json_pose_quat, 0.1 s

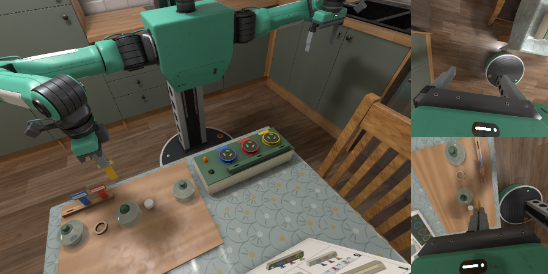R 473 -432 209, 0 0 -100, -100 3 0, 2. L 338 441 285, 0 1 -100, 0 -100 -1, 110. Camera 913 -303 635, -66 26 -71, 42 91 -6
{"right": {"position": [0.473, -0.432, 0.209], "rotation": [0.002, 0.697, -0.717, 0.001], "gripper": 0.002}, "left": {"position": [0.338, 0.441, 0.285], "rotation": [0.004, -1.000, 0.000, -0.001], "gripper": 0.110}}

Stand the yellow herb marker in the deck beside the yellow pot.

{"right": {"position": [0.482, -0.380, 0.210], "rotation": [-0.002, 0.700, -0.714, 0.000], "gripper": 0.000}}
